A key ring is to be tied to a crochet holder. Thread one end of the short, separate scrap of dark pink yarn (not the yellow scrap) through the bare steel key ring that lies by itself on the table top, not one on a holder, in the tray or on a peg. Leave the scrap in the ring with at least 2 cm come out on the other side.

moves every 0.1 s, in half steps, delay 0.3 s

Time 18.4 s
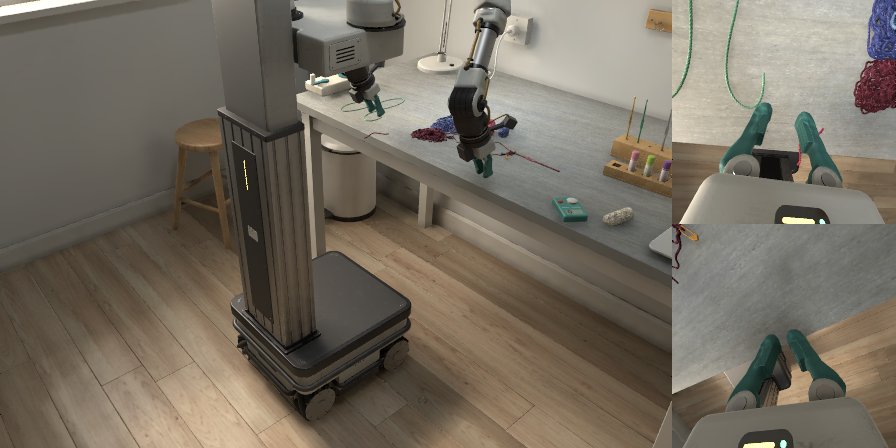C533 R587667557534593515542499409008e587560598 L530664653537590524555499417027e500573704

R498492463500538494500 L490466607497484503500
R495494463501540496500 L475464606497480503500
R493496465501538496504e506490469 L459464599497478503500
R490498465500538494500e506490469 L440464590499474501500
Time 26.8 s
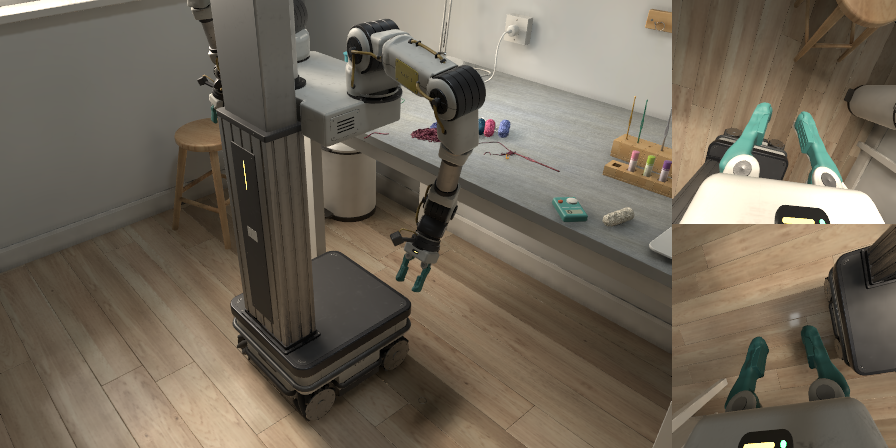C533 R539724525463588471438500578038e558602519 L403693711475593527573500569027e411569675

R501538501e499538499 L501538501e501540499
R503542500e499542499 L501542501e500544500
R501542499e500542500 L503542500e501542501
R500542500e500542500 L500542500e500542500
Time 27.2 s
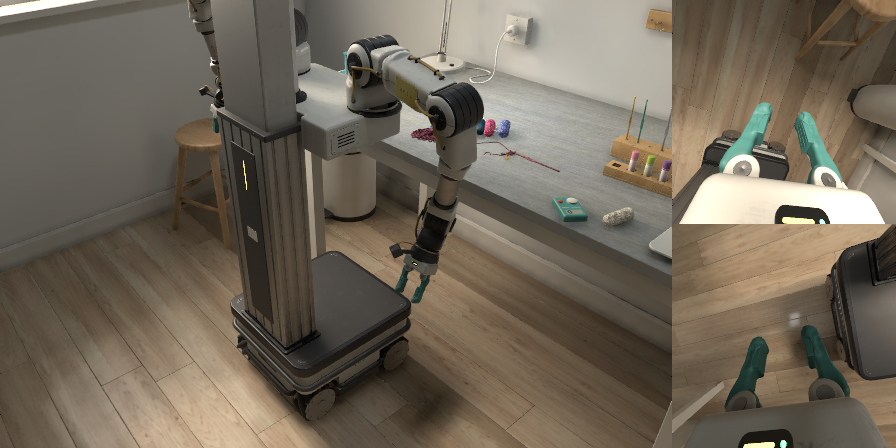C533 R539733525463588471438500578038e558611519 L403701711475593527573500569027e411577675

R500540500e500540500 L500540500e500542500
R500538500e500538500 L500538500e501538499
R500530500e499530499 L501528501e507530499
R501520501 L501518501e506520500
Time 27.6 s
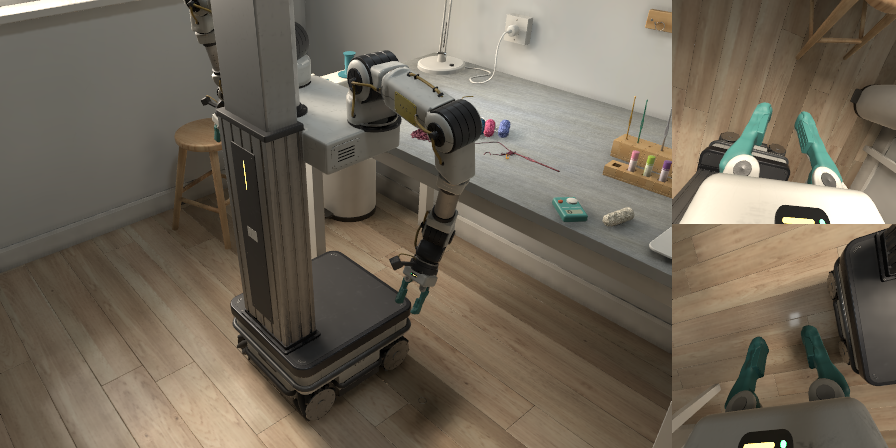C533 R539742525463588471438500578038e558619519 L403710711475593527573500569027e411586675

L503510500e501508499
hold
hold
hold
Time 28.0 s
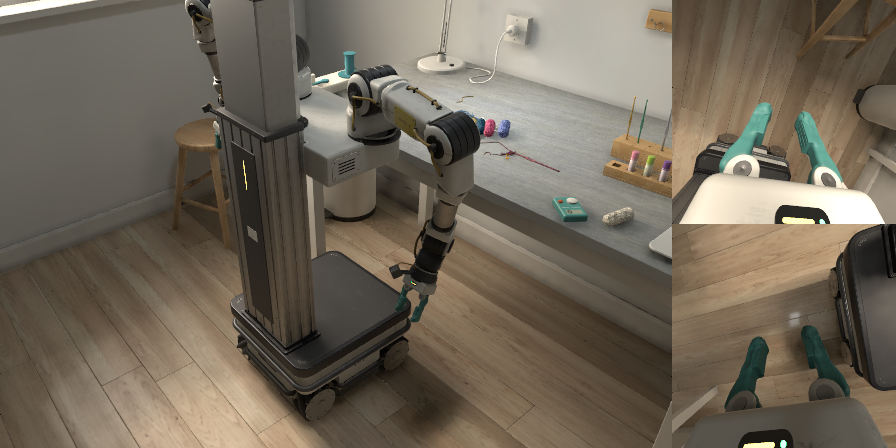C533 R539747525463588471438500578038e557626519 L403715711475593527573500569027e412592674

R500502500
R500506500 L500504500
R500512500e499512499 L500512500e500512500
R500520500e499520499 L501520501e501522501
R501528501e500528500 L501528501e501528501
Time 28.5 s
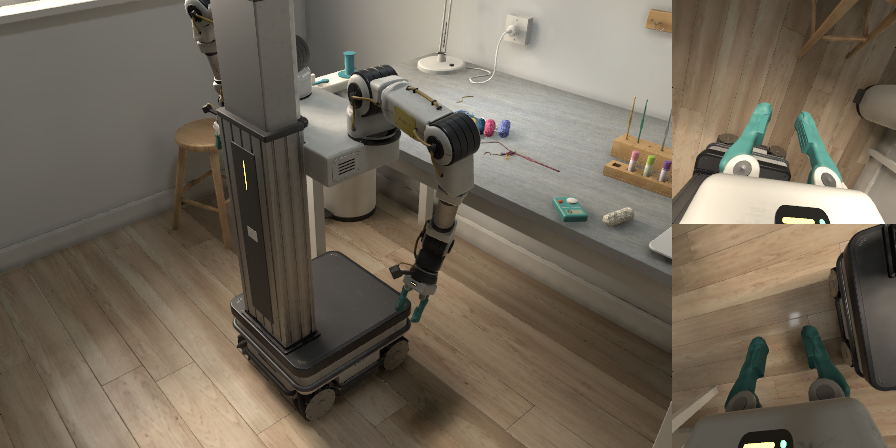C533 R539747525463588471438500578038e558626519 L403715711475593527573500569027e412592674

R501534501e500534500 L501534501e500534500
R501542501e500542500 L500542500e500542500
R500548500e500548500 L500548500e499548499
R500554500e501552501 L500554500e497554500
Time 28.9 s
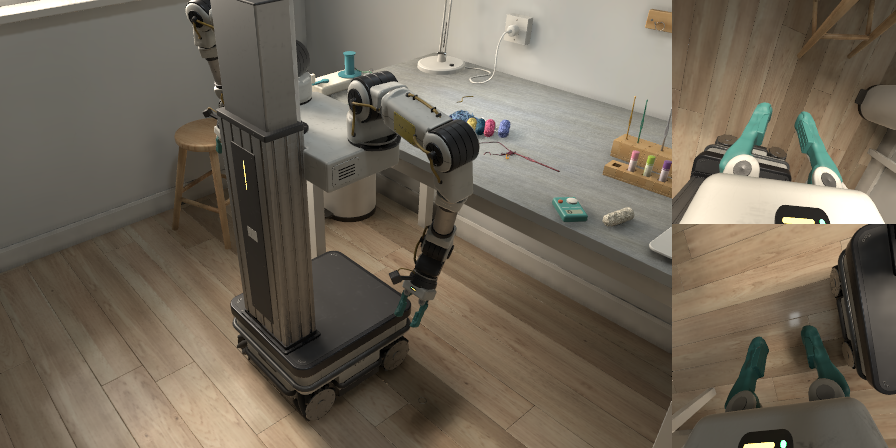C533 R539752525463588471438500578038e557630519 L403720711475593527573500569027e412596675

R500556500e501556501 L503556500e496558501
R500550500e500550500 L503550500e499550501
R500546500e500546500 L500546500e500548500
R501544501e500544500 L500544500e500546500
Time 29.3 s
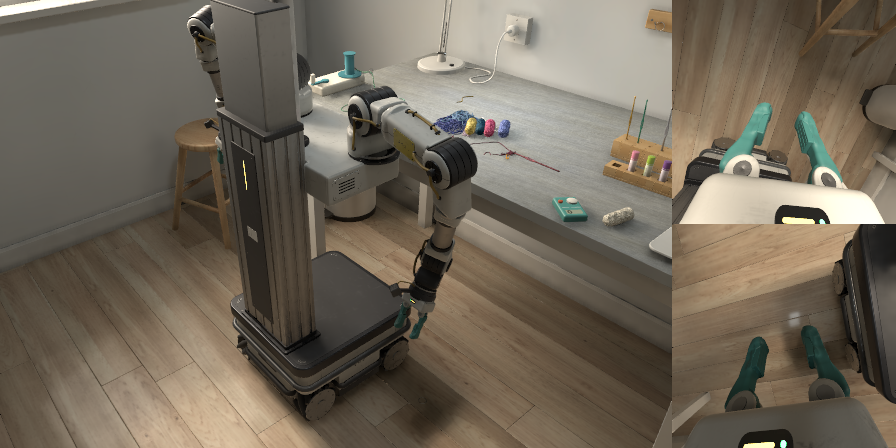C533 R539762525463588471438500578038e557640519 L403731711475593527573500569027e411606675

R501546501e500546500 L500546500e499546499
R501544499e500544500 L501544501e500546500
R500546500e500546500 L500546500e500548500
R500544500e500542500 L500542500e500544500
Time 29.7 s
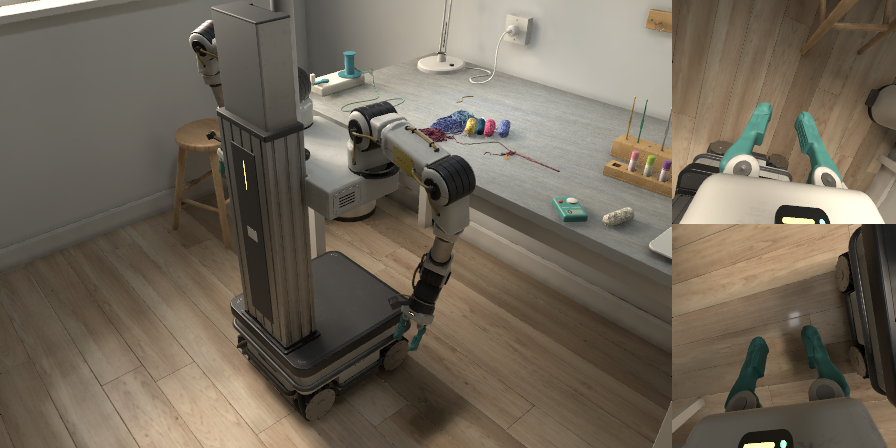C533 R539772525463588471438500578038e558650519 L403740711475593527573500569027e411616675

R501542501e500542500 L500540500e500542500
R500540500e500540500 L501540501e500540500
R500540500e500540500 L501542501e500542500
R500540500e500540500 L500542500e500542500
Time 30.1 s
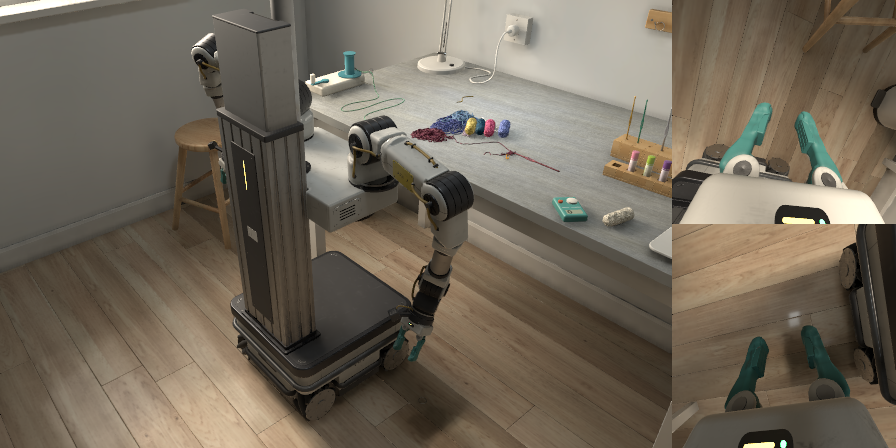C533 R539781525463588471438500578038e558659519 L403749711475593527573500569027e411625675

R501542501e500542500 L500540500e500542500
R501542501e500542500 L500540500e500542500
R500542500e500542500 L501540501e500542500
R500540500e500540500 L500542500e500542500
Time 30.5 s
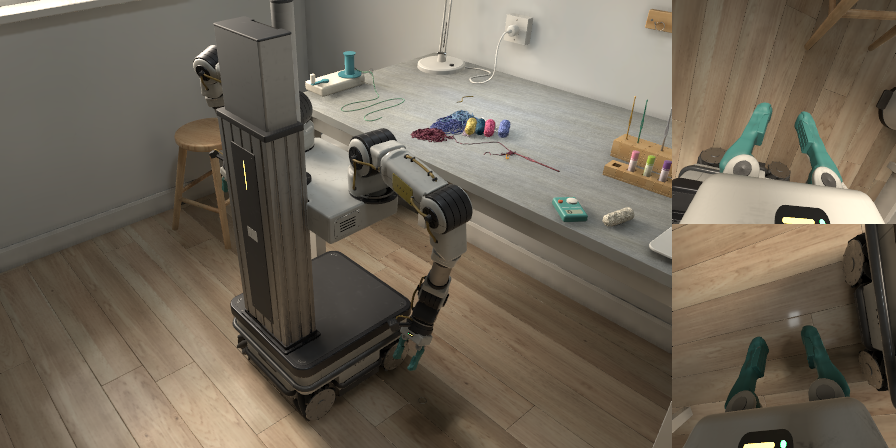C533 R539790525463588471438500578038e558667519 L403758711475593527573500569027e411634675

R500542500e500540500 L500542500e500542500
R500542500e500540500 L500542500e500542500
R500540500e500540500 L501540501e500540500
R501538501e499538499 L501538501e500540500
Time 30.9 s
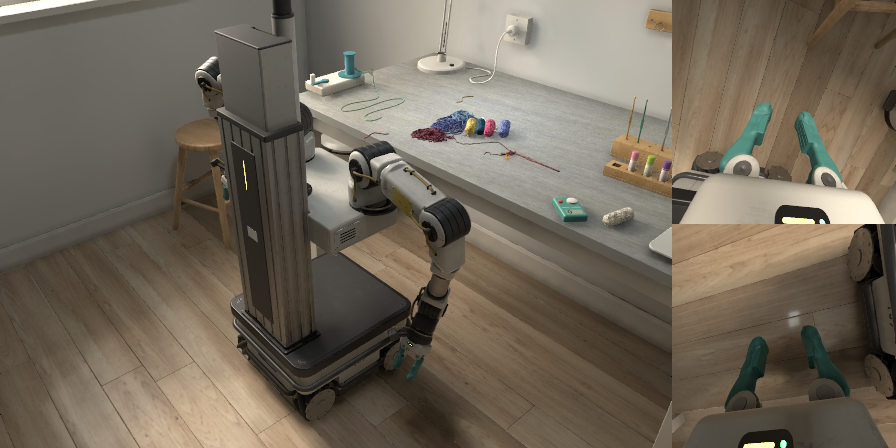C533 R539798525463588471438500578038e558676519 L403767711475593527573500569027e411642675

R501538501e500538500 L500538500e500538500
R500540500e500540500 L500538500e500540500
R500538500e500538500 L500538500e500538500
R500536500e499536499 L500536500e501538499
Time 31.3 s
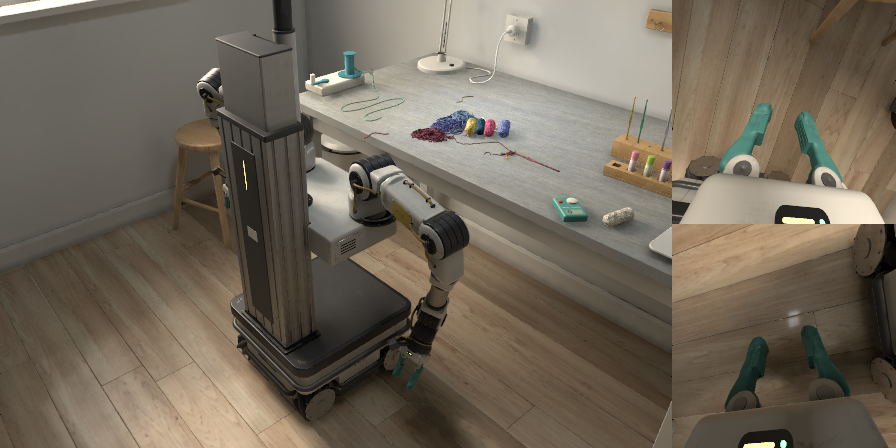C533 R539807525463588471438500578038e558684519 L403775711475593527573500569027e411651675

R500542500e500542500 L500542500e500544500
R501544499e500542500 L501542501e500544500
R501542499e500542500 L501542501e500542500
R500540500e500540500 L500542500e500542500
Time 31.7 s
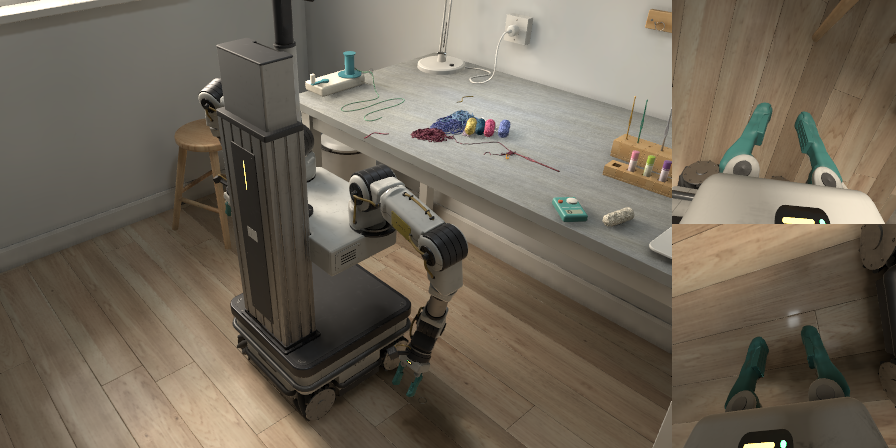C533 R539815525463588471438500578038e558692519 L403783711475593527573500569027e411659675

R500540500e500540500 L500540500e500542500
R500542500e500542500 L500542500e500542500
R500544500e500544500 L500542500e500542500
R500542500e500542500 L500542500e500542500
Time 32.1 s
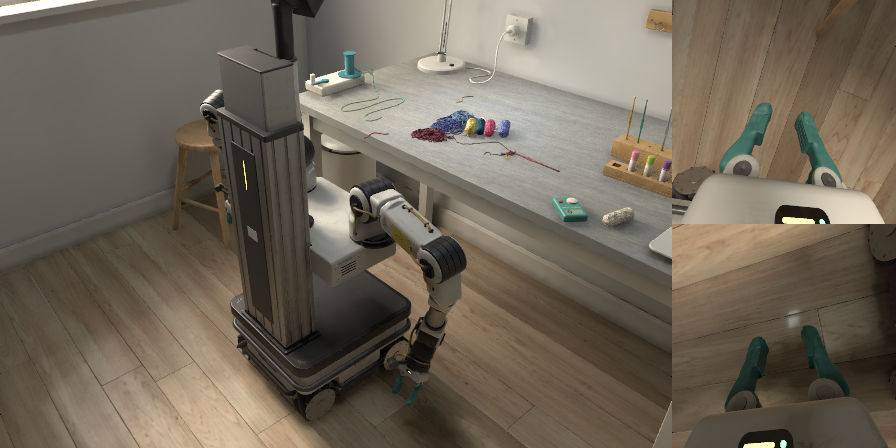C533 R539823525463588471438500578038e558701519 L403792711475593527573500569027e411667675

R500538500e500538500 L500538500e503538500
R501532501e499532499 L500532500e504532499
R501526501e499526499 L500526500e504526499
R500518500e499518499 L503518500e503520500
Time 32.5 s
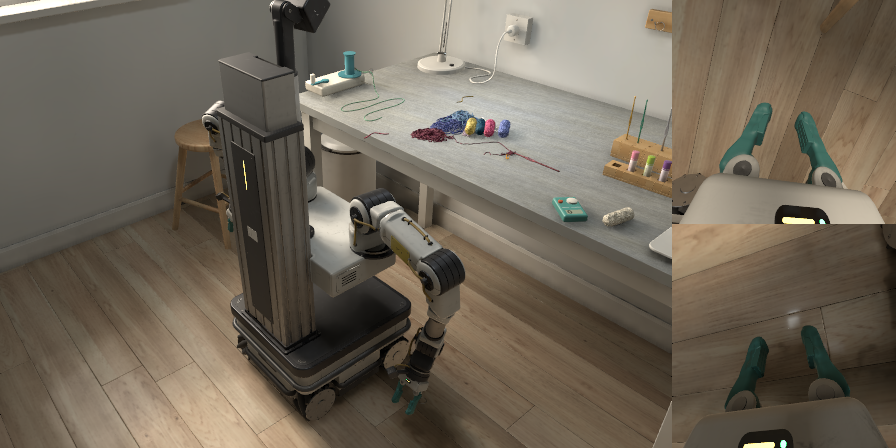C533 R539832525463588471438500578038e558710519 L403800711475593527573500569027e411676675

R499512501 L503512500e501514501
Le500506500
R500502500
hold
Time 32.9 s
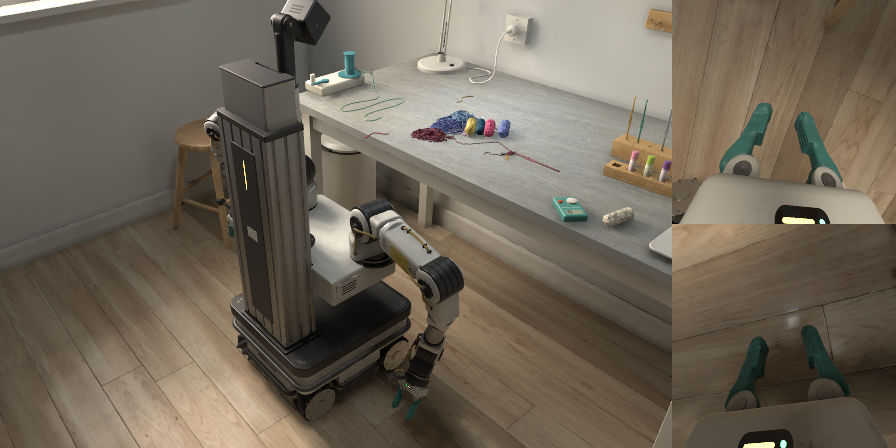C533 R539837525463588471438500578038e557715519 L403805711475593527573500569027e412682674

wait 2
R506504509499500501500
R511508520497500503500
R521516536496500507500
R529522547493500510500
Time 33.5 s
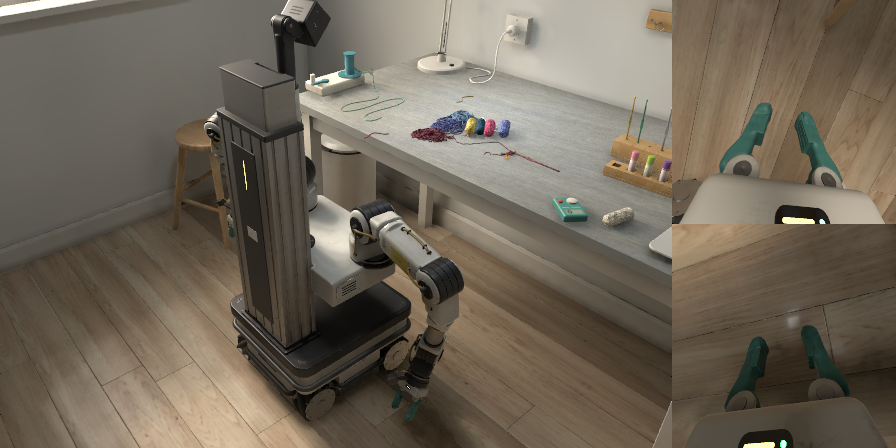C533 R539837525463588471438500578038e557716519 L403805711475593527573500569027e412682674

R536526557491500511500e539550540
R537528561491500511500e532554541
R536528563491500511500e531556546
R536528563490500513500e529558553
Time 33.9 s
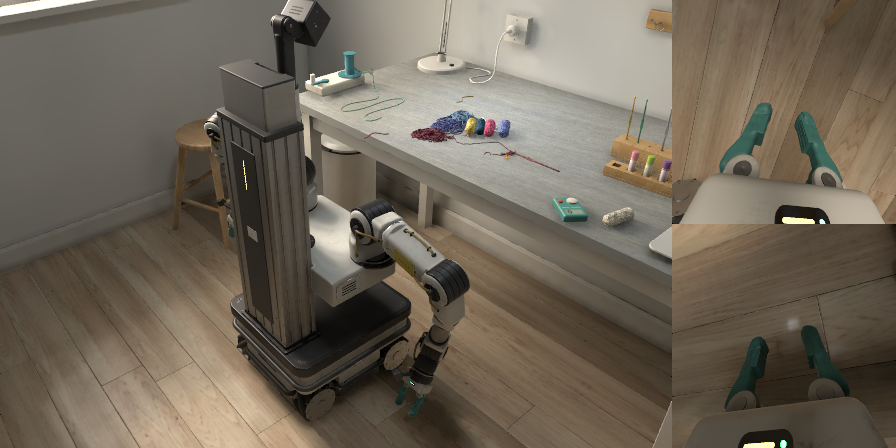C533 R543840531459586468438500578038e563721523 L403805711475593527573500569027e412682674

R535526558491500511500
R532524556493500510500
R525520543493500507500
R518514530494500506500
